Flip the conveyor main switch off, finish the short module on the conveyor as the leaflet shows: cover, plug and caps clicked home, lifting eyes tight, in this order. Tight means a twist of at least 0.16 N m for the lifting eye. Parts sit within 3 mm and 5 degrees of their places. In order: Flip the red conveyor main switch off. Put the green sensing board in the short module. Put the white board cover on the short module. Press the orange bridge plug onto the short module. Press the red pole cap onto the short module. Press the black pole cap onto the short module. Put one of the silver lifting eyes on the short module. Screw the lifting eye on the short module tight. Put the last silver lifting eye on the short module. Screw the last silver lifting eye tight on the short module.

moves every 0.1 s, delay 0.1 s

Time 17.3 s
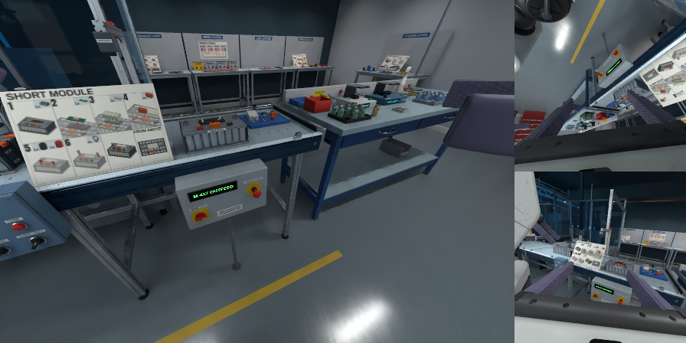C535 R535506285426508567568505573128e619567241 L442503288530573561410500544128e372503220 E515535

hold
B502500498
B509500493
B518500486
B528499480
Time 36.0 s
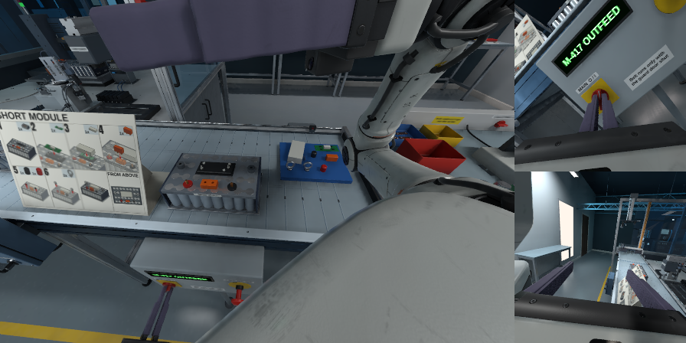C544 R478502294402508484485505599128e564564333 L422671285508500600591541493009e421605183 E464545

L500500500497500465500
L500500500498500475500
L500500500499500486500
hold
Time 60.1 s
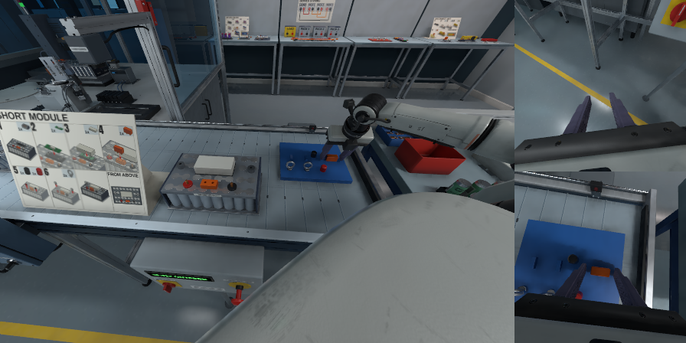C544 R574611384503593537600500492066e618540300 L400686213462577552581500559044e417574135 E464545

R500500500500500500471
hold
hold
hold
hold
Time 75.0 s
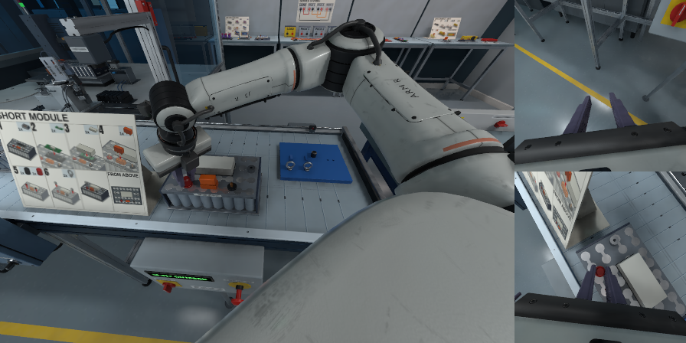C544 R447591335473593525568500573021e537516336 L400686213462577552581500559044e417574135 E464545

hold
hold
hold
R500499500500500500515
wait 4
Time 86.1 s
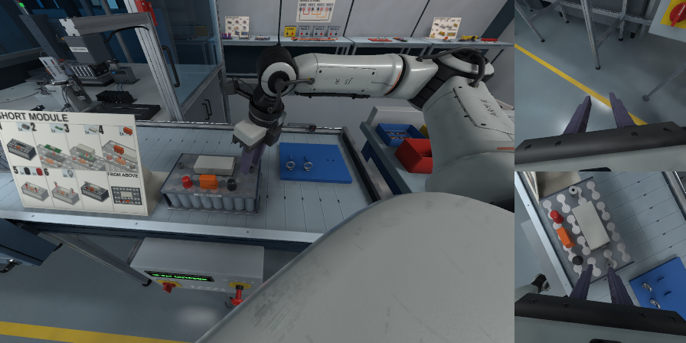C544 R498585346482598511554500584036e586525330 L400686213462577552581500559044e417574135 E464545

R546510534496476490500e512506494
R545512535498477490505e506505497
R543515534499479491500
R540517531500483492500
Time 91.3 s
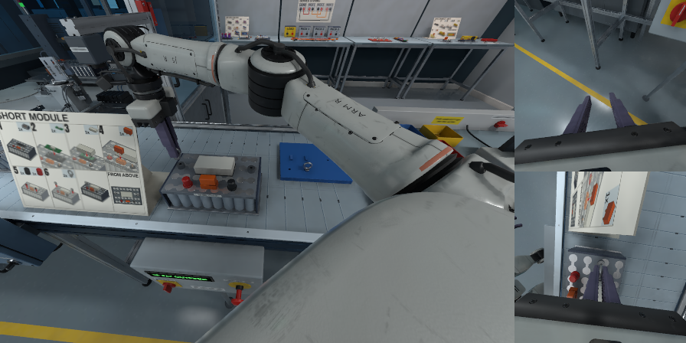C544 R437583353500600499507501600007e506522325 L400686213462577552581500559044e417574135 E464545

R500507501
R500505500
R501503500
R501502501
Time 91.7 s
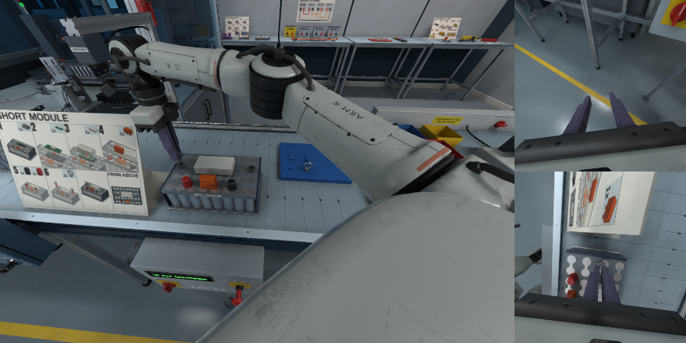C544 R437585353500600500507500600007e506523325 L400686213462577552581500559044e417574135 E464545

R500502501
hold
hold
hold
R500501500
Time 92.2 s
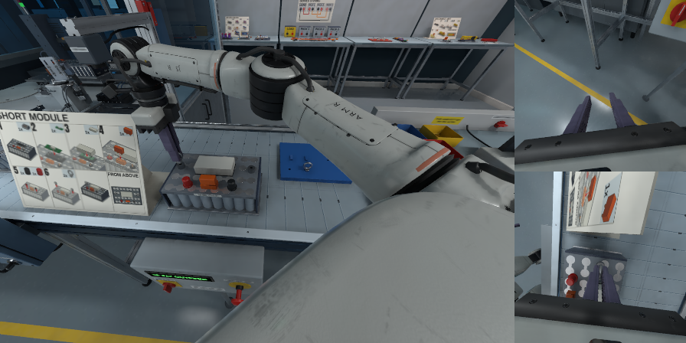C544 R437586353500600500507500600007e506523325 L400686213462577552581500559044e417574135 E464545

R500503500
R500504500
R500505501
hold
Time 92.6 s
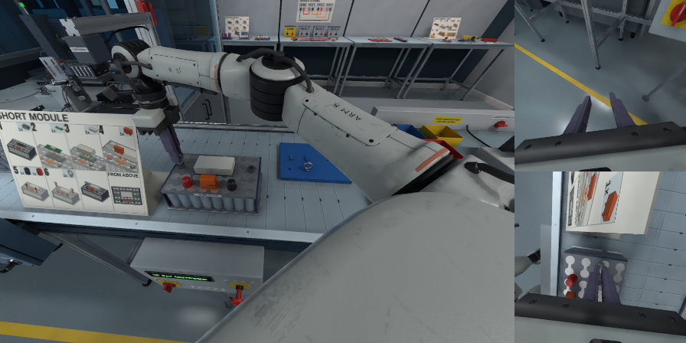C544 R437587353500600500507500600007e506524325 L400686213462577552581500559044e417574135 E464545

R499502500
hold
hold
R500502500500524500500
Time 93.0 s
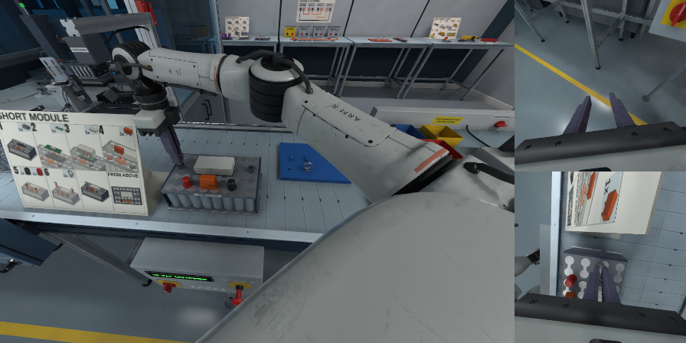C544 R437588354500600500507500600007e506524325 L400686213462577552581500559044e417574135 E464545

R500502500500547500500
R500502500500554500500
R500502500500555500500
R500502500500555500500e500495499
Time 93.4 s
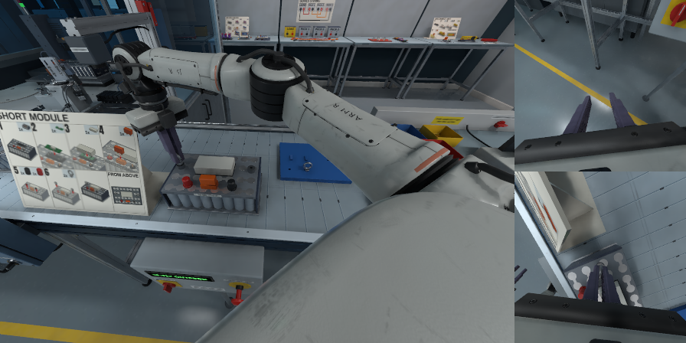C544 R437588354500600500574500567007e506524326 L400686213462577552581500559044e417574135 E464545

R500502500500555500500
R500502499500555500500
R500502499500555500500
R500502499499555500500
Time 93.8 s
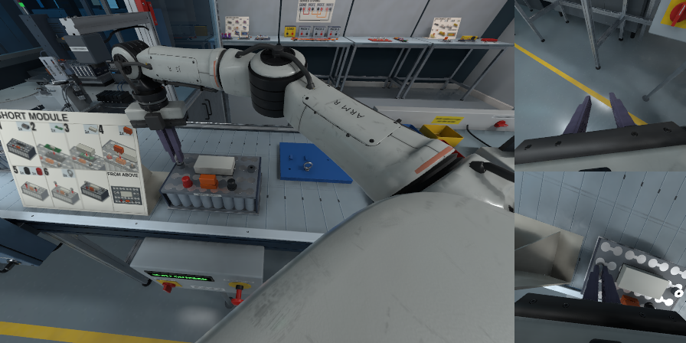C544 R437587353500600500599500490007e506521325 L400686213462577552581500559044e417573135 E464545

R500502499499547500539
R500502499500507500500
R500502499500465500500
R500501499499445500500
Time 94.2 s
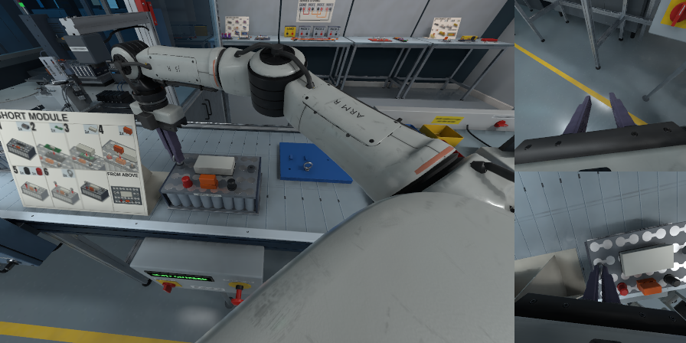C544 R437587353500600500594500467007e506521325 L400686213462577552581500559044e417574135 E464545

R500501499500441500500
R500501499500440500500
R500501499500441500500
R500500500500441500500
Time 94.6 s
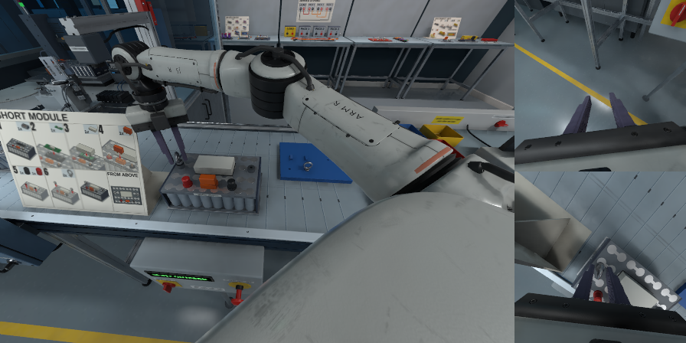C544 R437587353500600500585500553039e506522325 L400686213462577552581500559044e417574135 E464545

R500500500500441500500
R500500500500442500500
R500499500500442500500
R500499500500441500500
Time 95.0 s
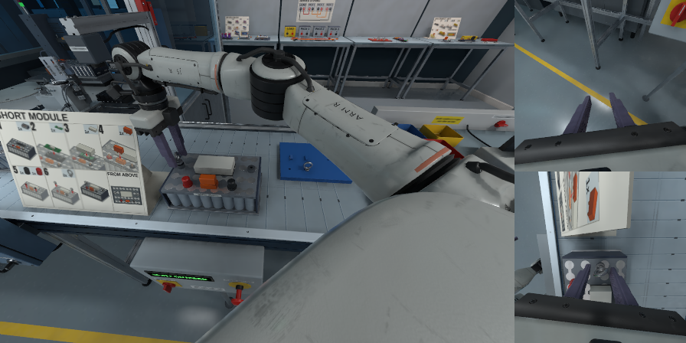C544 R437587353500600500501500600046e507523326 L400686213462577552581500559044e417574135 E464545

R499500500500441500461
R500500500500442500500
R500500500500450500500
R500500501500491500500
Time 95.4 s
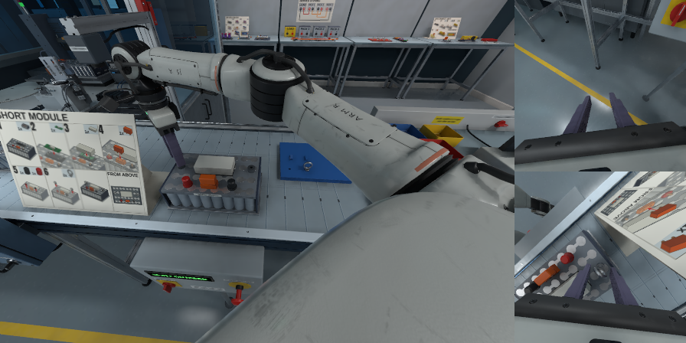C544 R437587353500600500431500572046e506524326 L400686213462577552581500559044e417574135 E464545

R500500500500535500500
R500500500500555500500
R500500500500559500500
R500500500500559500500
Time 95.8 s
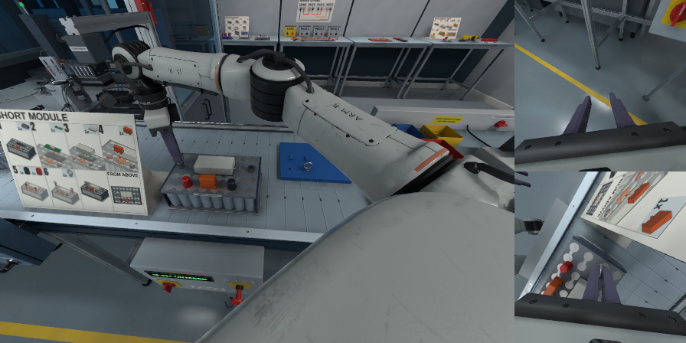C544 R437587353500600500474500597008e506524326 L400686213462577552581500559044e417573135 E464545

R500500500500559500500
R500500500500559500500
R500500500500558500500
R500500500500558500500e499495499
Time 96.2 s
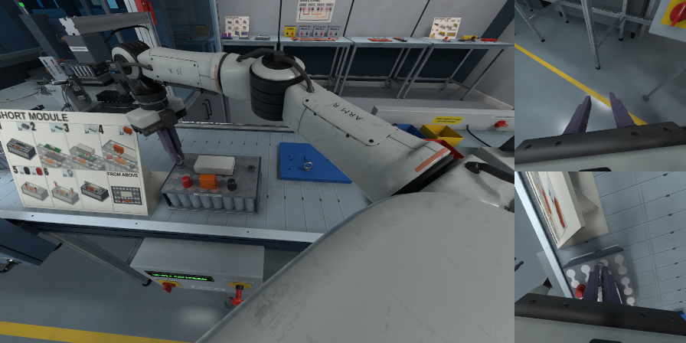C544 R437587353500600500560500580008e506524326 L400686213462577552581500559044e417574135 E464545

R500500500500559500500
R500500500500559500500
R500500500500558500500
R500500500500558500500
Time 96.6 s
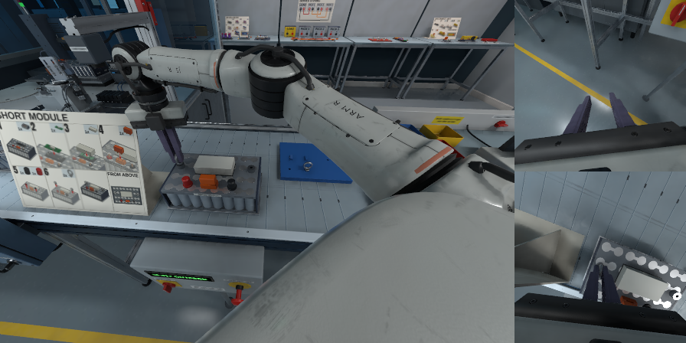C544 R437587353500600500600500493008e506522325 L400686213462577552581500559044e417574135 E464545

R500500500500551500538
R500500500500509500500
R500500500500465500500
R500500500500445500500
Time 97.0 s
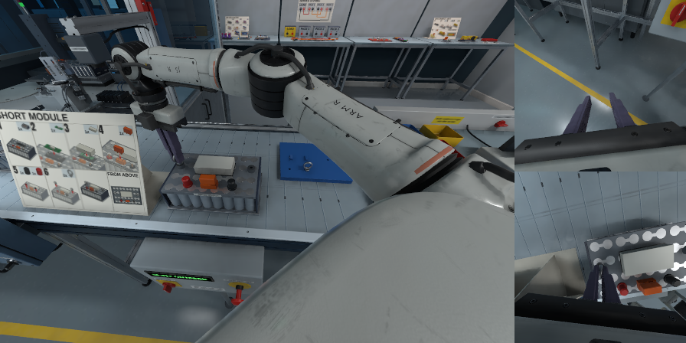C544 R437587353500600500597500477009e506522325 L400686213462577552581500559044e417574135 E464545

R500500500500441500500
R500500500500441500500
R500500500500442500500
R500500500500442500500
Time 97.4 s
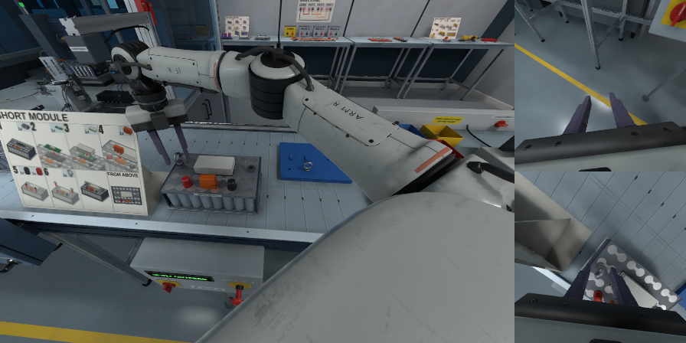C544 R437587353500600500579500562046e506523325 L400686213462577552581500559044e417574135 E464545

R500500500500445500500
R500500500500466500500
R500500500500489500500
hold
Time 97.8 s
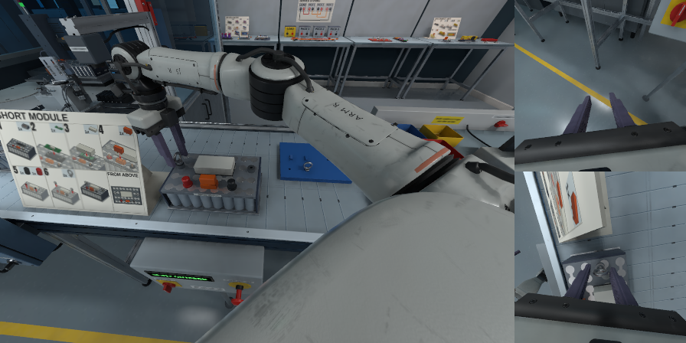C544 R437587353500600500537500593046e506523325 L400686213462577552581500559044e417574135 E464545

hold
R500500500500475500500
R500500500500450500500
R500500500500443500500
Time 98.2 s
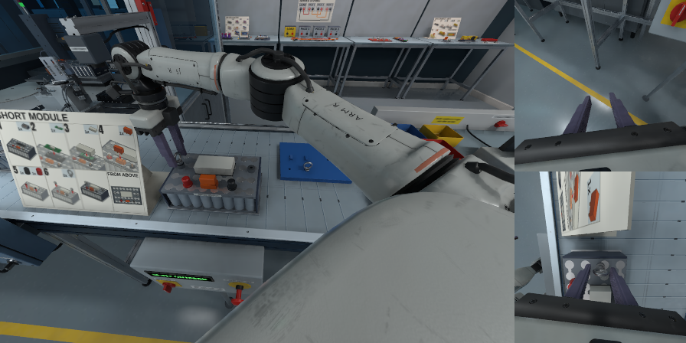C544 R437587353500600500500500600046e506524325 L400686213462577552581500559044e417574135 E464545

R500500500500442500462
R500500500500441500500
R500500500500450500500
R500500500500491500500
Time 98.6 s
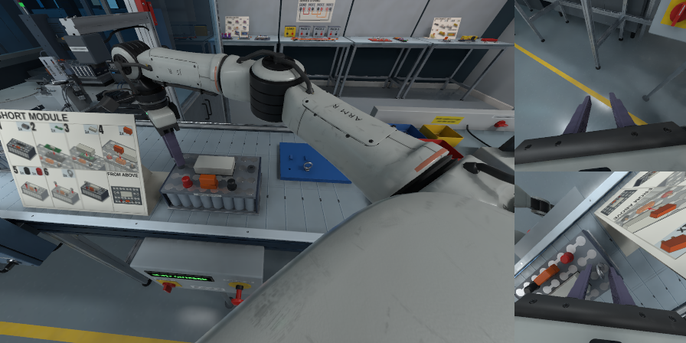C544 R437587353500600500431500572029e506524326 L400686213462577552581500559044e417574135 E464545

R500501500500535500500
R500501500500555500500
R500501500500559500500
R500501500500559500497
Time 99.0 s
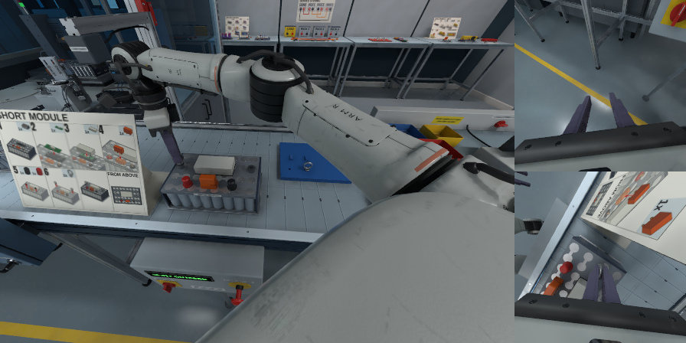C544 R437587353500600500474500597008e506524326 L400686213462577552581500559044e417574135 E464545

R500501500500559500507
R500501500500559500500e501495499
R500501500500558500500
R500501499500558500500
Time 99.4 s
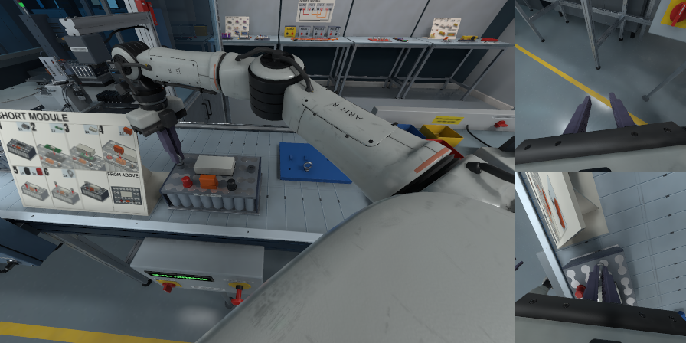C544 R437588354500600500560500580008e506523325 L400686213462577552581500559044e417574135 E464545

R500501499500559500500
R500500499500559500500
R500500499500558500500
R500500499500558500500
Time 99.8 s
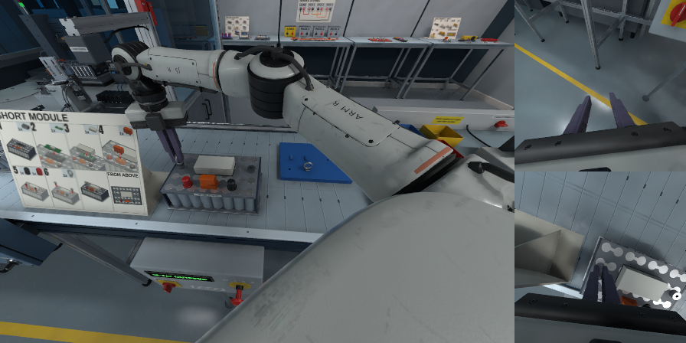C544 R437588354500600500600500504008e506522325 L400686213462577552581500559044e417574135 E464545

R500500499500550500538
R500500499500509500500
R500500499500465500500
R500500499500445500500
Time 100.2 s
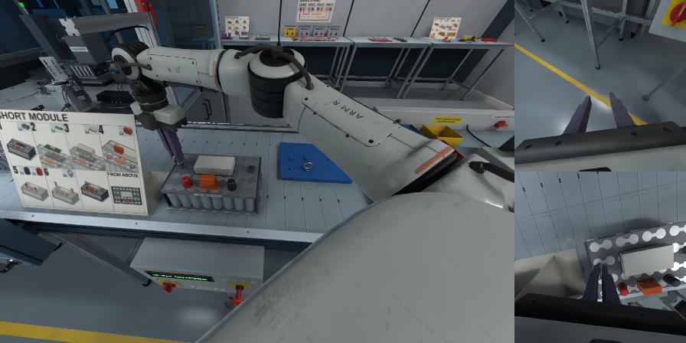C544 R437588353500600500594500466008e506522325 L400686213462577552581500559044e417574135 E464545

R500500499500440500500
R500500501500440500500
R500500501500441500500
R500500500500442500500
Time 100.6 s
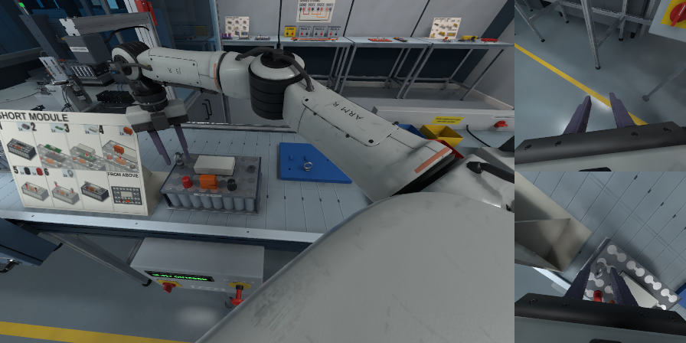C544 R437588353500600500578500562046e506523325 L400686213462577552581500559044e417574135 E464545

R500500500500442500500
R500500500500441500500
R500500500500441500500
R500500500500442500500
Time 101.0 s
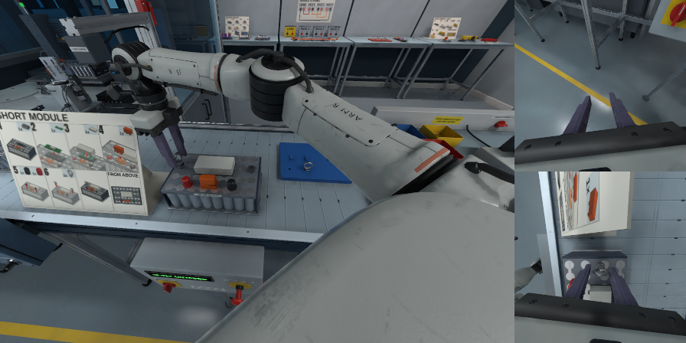C544 R437588353500600500511500599046e506524325 L400686213462577552581500559044e417574135 E464545

R500500500500442500462
R500500500500441500500
R500500500500450500500
R500500500500492500500
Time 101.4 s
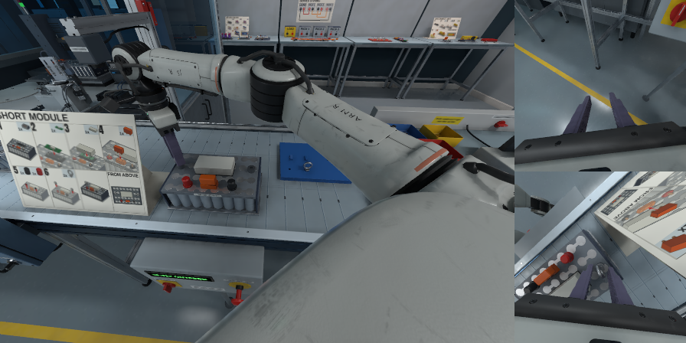C544 R437588353500600500425500567014e506524326 L400686213462577552581500559044e417574135 E464545

R500500499500535500500
R499500499500555500500
R499500499500559500500
R499500500500559500497
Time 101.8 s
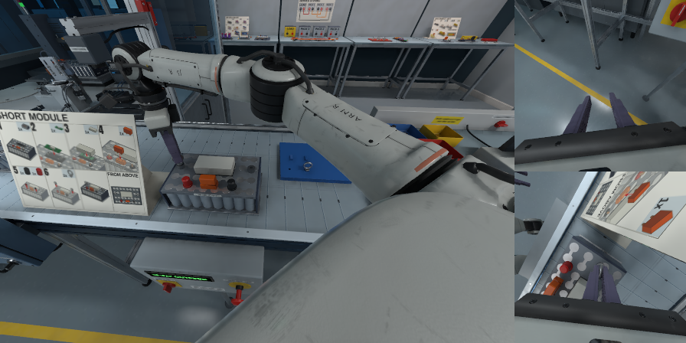C544 R437588353500600500474500597008e506524326 L400686213462577552581500559044e417574135 E464545

R499500500500558500507
R499500500500558500500e501496499
R499500500500559500500
R500501500500559500500
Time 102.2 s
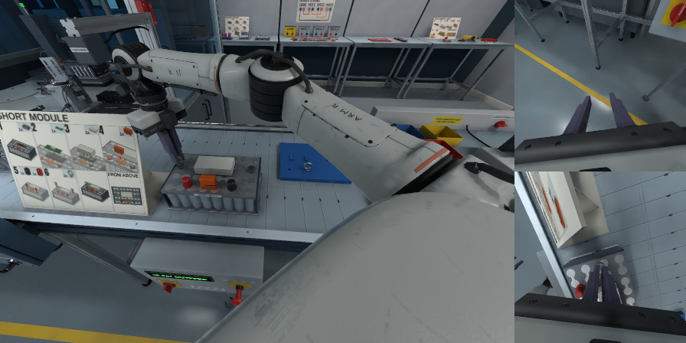C544 R437588353501600500559500581008e506524325 L400686213462577552581500559044e417574135 E464545

R500501500500559500500
R500500500500559500500
R500500500500558500500
R500500500500558500500
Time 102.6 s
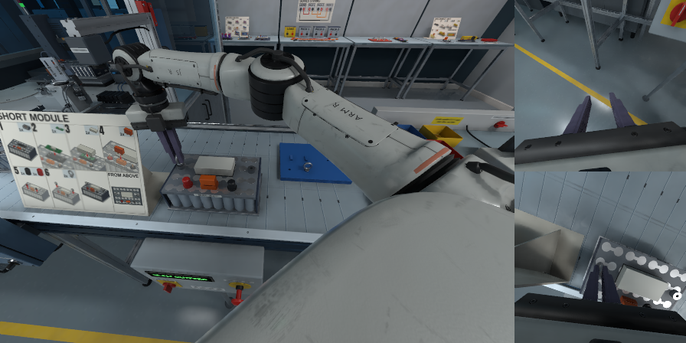C544 R437588353500600500600500493008e506523325 L400687213462577552581500559044e417574135 E464545

R500500500500555500500
R500500500500534500500
R500500500500511500500
hold
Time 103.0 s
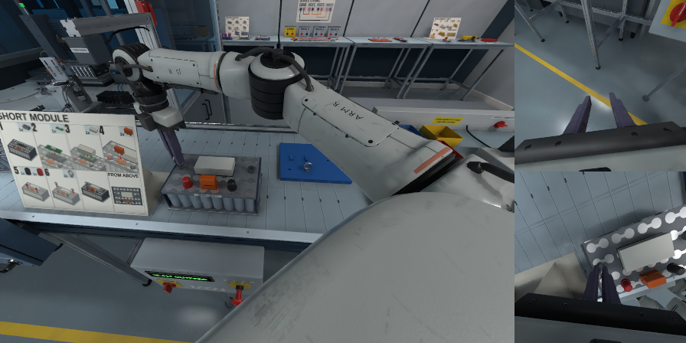C544 R437588353500600500583500444008e506523325 L400687213462577552581500559044e417574135 E464545

hold
R500500500500475500538
R500500500500451500500
R500500500500443500500
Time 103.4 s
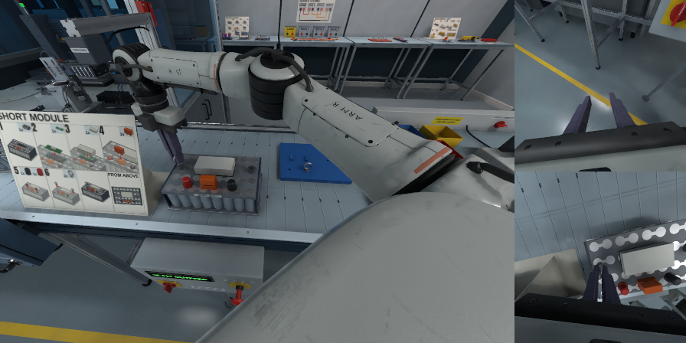C544 R437588353500600500597500477008e506523325 L400687213462577552581500559044e417574135 E464545

R500500500500441500500
R500500500500441500500
R500500500500442500500
R500500500500442500500
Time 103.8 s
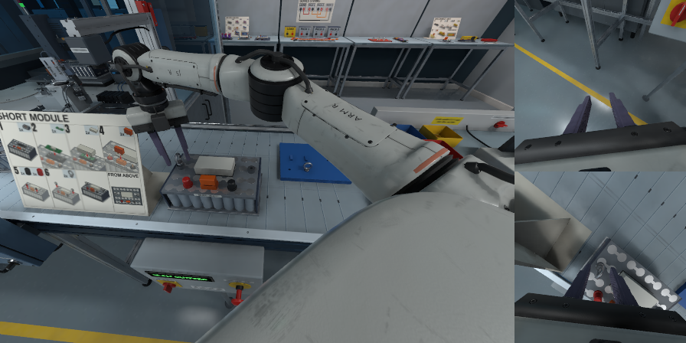C544 R437588353501600500579500562046e506524325 L400687213462577552581500559044e417574135 E464545

R500500500500441501500
R500500500500441501500
R500500501500442500500
R500501500500442500500
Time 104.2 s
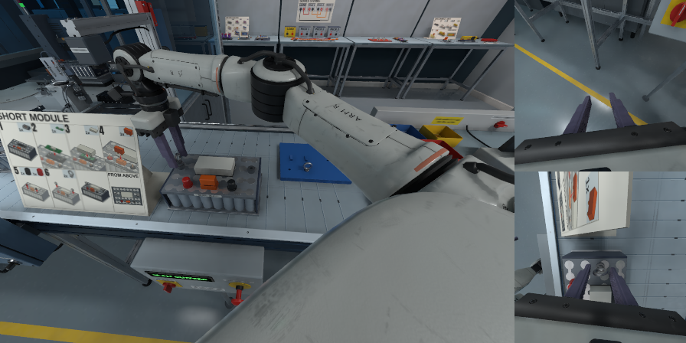C544 R437588353500600500501500600046e506525326 L400687213462577552581500559044e417574135 E464545

R499501499500441500462
R500500500501441500500
R500500500500450500500
R500500500500492500500
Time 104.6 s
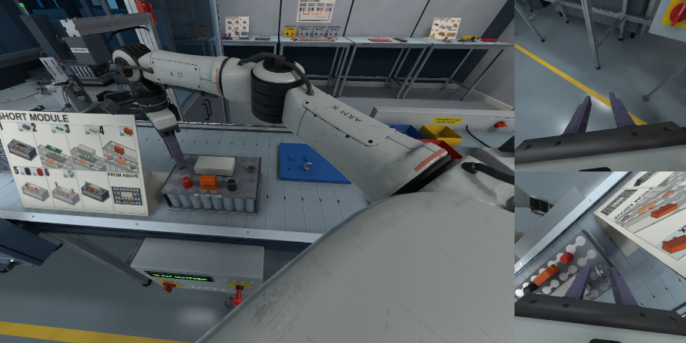C544 R437588353500600500431500572046e507525326 L400687213462577552581500559044e417574135 E464545

R500500500500535500500
R500500500500554500500
R501500501500559500500
R501500500500560500500e500495499
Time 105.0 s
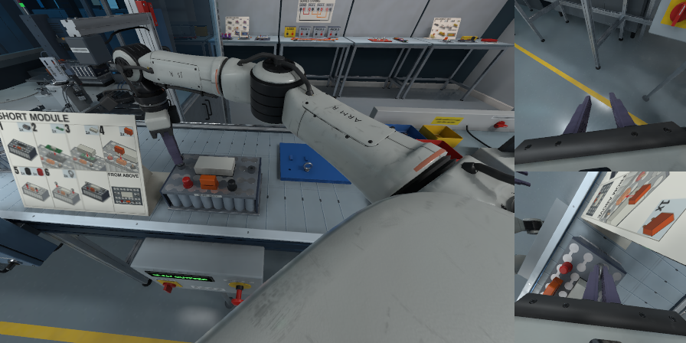C544 R436589353500600500484500599008e506525326 L400687213462577552581500559044e417574135 E464545

R501500500500560500497
R501500500500559500507
R501500499499559500500
R501500499499559500500
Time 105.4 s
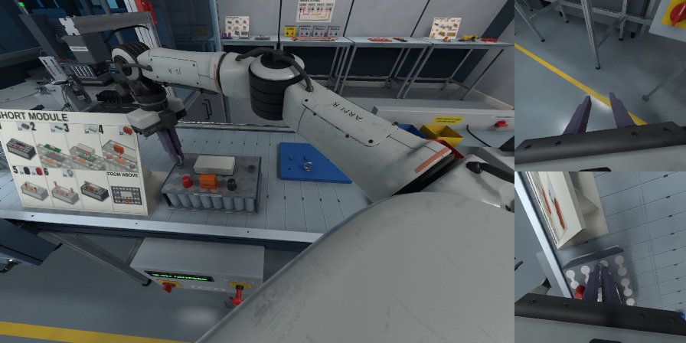C544 R436588354500600500559500581007e506523325 L400686213462577552581500559044e417573134 E464545

R501500499500559500500
R501500498499559500500
R501500498499559500500
R500500498499559500500
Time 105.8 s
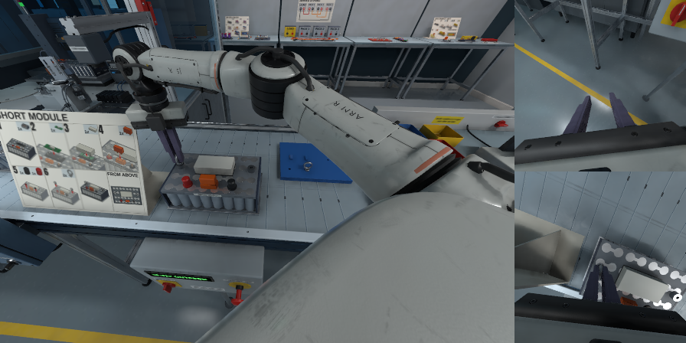C544 R437588354500600500600500504008e506523325 L400686213462577552581500559044e417574134 E464545

R500500498499551500538
R499500498500509500500
R499500498500465500500
R499500498499445500500
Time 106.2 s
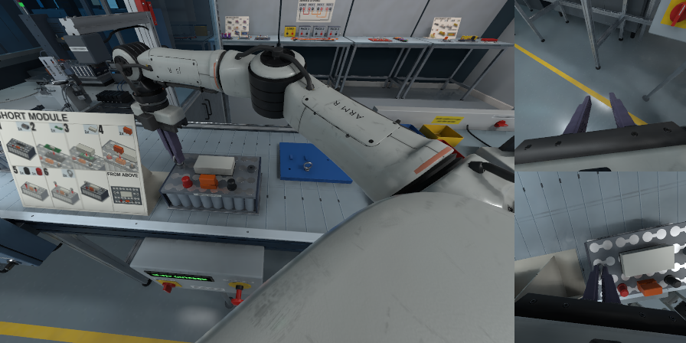C544 R437588354500600501594500467008e506522325 L400686213462577552581500559044e417574134 E464545

R500500498499441500500
R500499500500441500500
R501500501500441500500
R500500500500441500500
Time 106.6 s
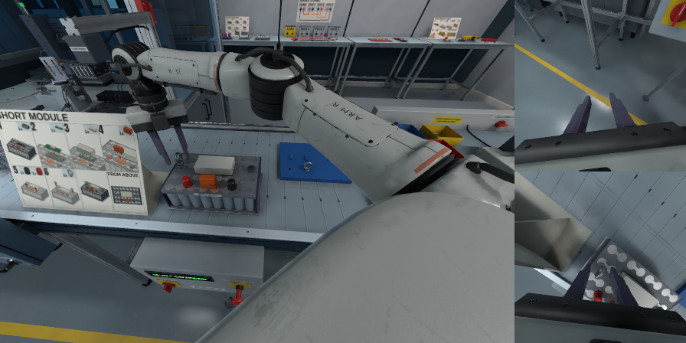C544 R437588353500600500578500562046e506523325 L400686213462577552581500559044e417574135 E464545

R500500500500441500500
R500500500500442500500
R500500500500442500500
R500500501500441501500
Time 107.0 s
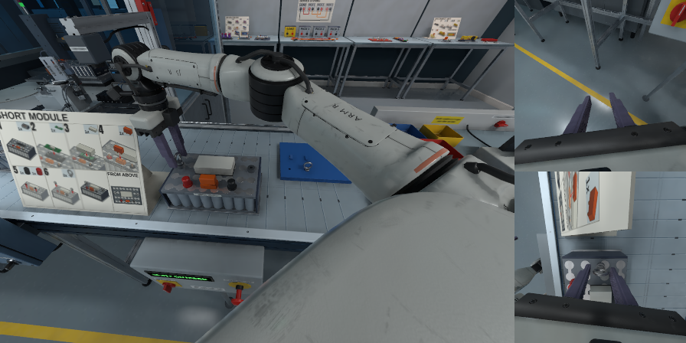C544 R437588353501600500512500599046e506524325 L400686213462577552581500559044e417574135 E464545

R500500500500441501462
R500500500500442500500
R499500500500446500500
R499500500500466500500
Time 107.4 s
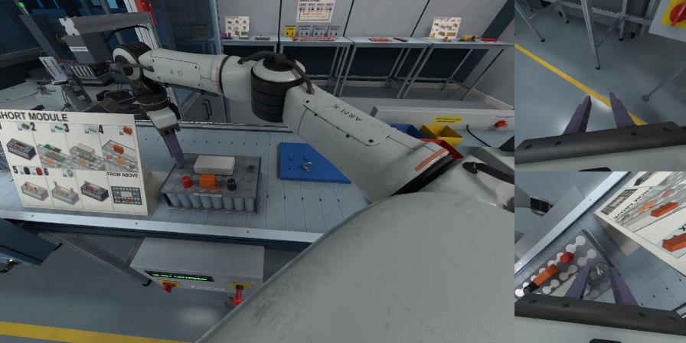C544 R437588353500600500424500565031e507525326 L400686213462577552581500559044e417574135 E464545

hold
hold
hold
hold
R500500500501500500497
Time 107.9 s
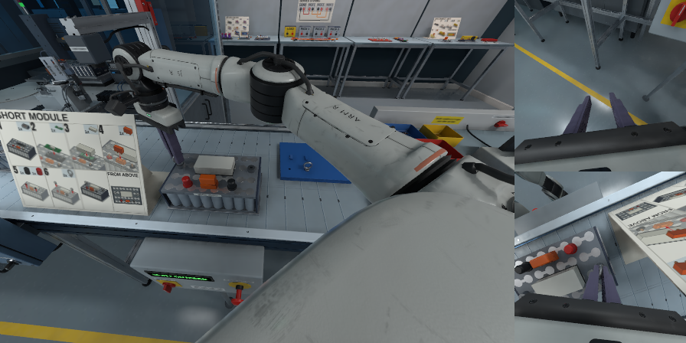C544 R437588353500600500418500557008e506525326 L400686213462577552581500559044e417574135 E464545

hold
hold
R500500500500525500500
R500500500500550500500
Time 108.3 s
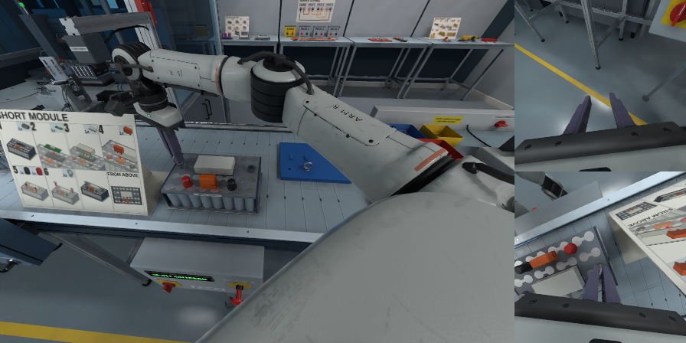C544 R437588353500600500427500569007e507525326 L400686213462577552581500559044e417574135 E464545

R500500500500558500500
R501500500500558500500
R501500500500558500500e500496500
R501500500500559500500
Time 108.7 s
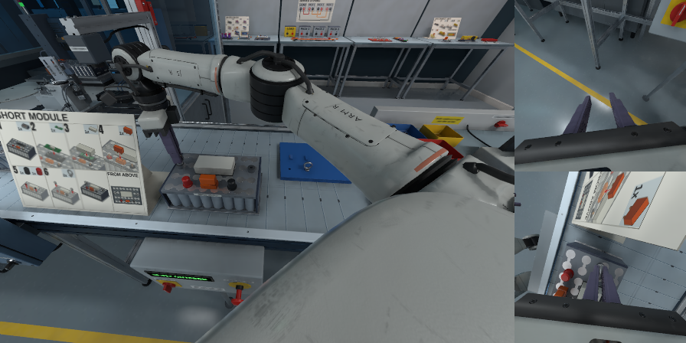C544 R437588353500600500496500600007e506524326 L400686213462577552581500559044e417574135 E464545

R501500500500559500500
R501500499500559500500
R500500499500559500500
R500500499499558500500
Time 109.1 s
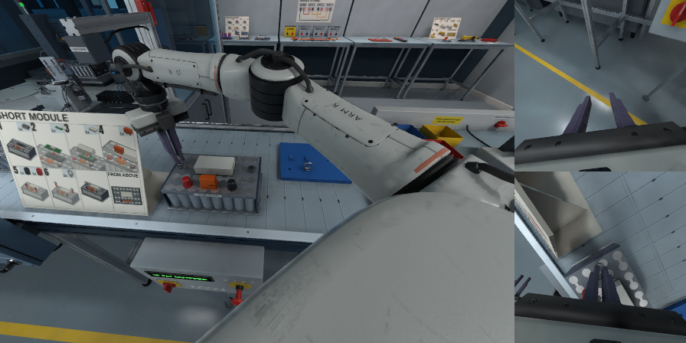C544 R437588353500600500576500565007e506523325 L400686213462577552581500559044e417574135 E464545

R500500499500558500500
R500500499500559500500
R500500499500559500500
R500500499500550500538
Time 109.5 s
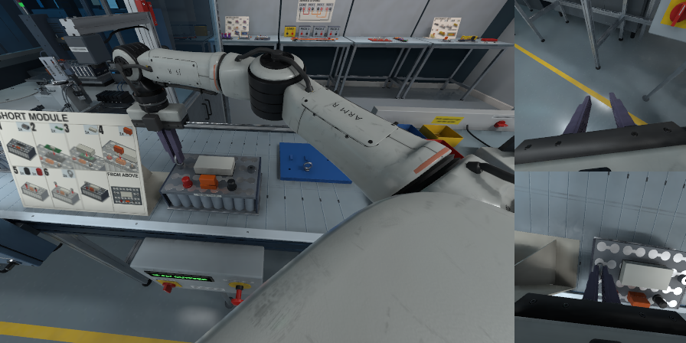C544 R437588354500600500595500470007e506523325 L400686213462577552581500559044e417574135 E464545

R500500499500508501500
R500500499500465500500
R500500499500445500500
R499500499500440500500
